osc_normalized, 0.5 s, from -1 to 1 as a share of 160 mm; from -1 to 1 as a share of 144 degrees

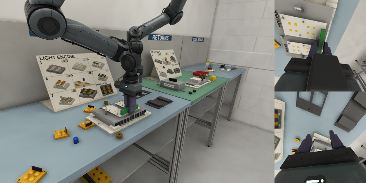R 292 -183 115, 0 0 -100, -81 -59 0, 61. L 149 -4 70, 0 -1 -100, -100 1 0, 23. Base. Camera -316 488 381, 62 -72 -32, -74 -67 5

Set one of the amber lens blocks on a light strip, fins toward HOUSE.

[0.000, 0.000, 0.000, 0.000, 0.000, 0.000, -0.30, -0.006, 0.094, 0.139, 0.003, 0.000, -0.005, 0.64, 0.000, 0.000, 0.000]
